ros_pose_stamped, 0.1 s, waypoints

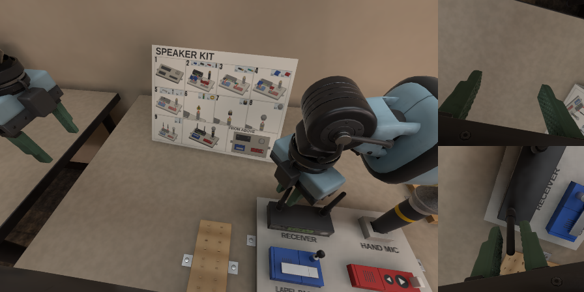R 406 -106 127, 0 0 -100, -83 -55 0, 23. L 415 360 211, 0 0 -100, 100 0 0, 69. Base. Camera 207 10 482, 66 9 -75, 13 -99 0
right_pose: {position: {x: 0.4060, y: -0.1060, z: 0.1272}, orientation: {x: 0.882, y: -0.472, z: -0.001, w: 0.000}}
right_gripper: {position: 0.0226}
left_pose: {position: {x: 0.4146, y: 0.3598, z: 0.2114}, orientation: {x: -0.706, y: -0.709, z: -0.001, w: 0.001}}
left_gripper: {position: 0.0692}
base: {forward: 0.0000, left: 0.0000, turn_left: 0.000}

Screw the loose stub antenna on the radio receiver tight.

right_pose: {position: {x: 0.4067, y: -0.1124, z: 0.1647}, orientation: {x: 0.885, y: -0.466, z: -0.001, w: -0.001}}
left_pose: {position: {x: 0.4147, y: 0.3592, z: 0.2120}, orientation: {x: -0.705, y: -0.709, z: -0.003, w: 0.000}}
base: {forward: 0.0003, left: -0.0002, turn_left: 0.000}
